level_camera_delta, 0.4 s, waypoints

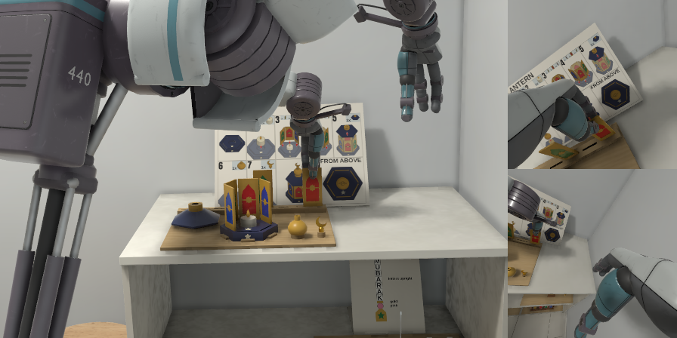R 315 185 1347, 0 100 0, 49 0 87, 119, tips 21 -14 152, 30 130 154, 6 130 154. L 138 393 1748, 1 100 9, -3 9 -100, 0, tips 22 -48 153, 30 -68 154, 6 -68 154. Base. Camera 513, -1 21 98, 100 4 0

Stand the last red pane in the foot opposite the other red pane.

R500500500t500500500i500500500m500500500 L499456477500501500500t501486495i500509497m501504498 B500500500
